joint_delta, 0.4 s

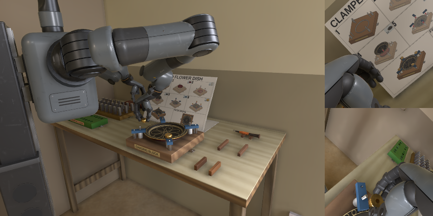R joints 90 45 -95 120 110 -36 -39, 372 76 135, 2 0 -100, -45 89 -1, 22, tips 17 27 123, 25 66 124, 6 65 123, -14 43 56. L joints -9 98 -19 129 38 -48 78, 489 385 142, 0 0 -100, -96 -27 0, 47, tips 16 -15 123, 26 -79 125, 6 -79 125, -13 -41 66. Torso joints 686. Base. Camera -27 -775 469, 48 82 -29, 85 -52 -4

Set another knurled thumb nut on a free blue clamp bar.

R488475523492537457426485t501511497i499494498m500494498r500500500 L533472496385544426562499t500500500i500500500m500500500r500500500 B500500500
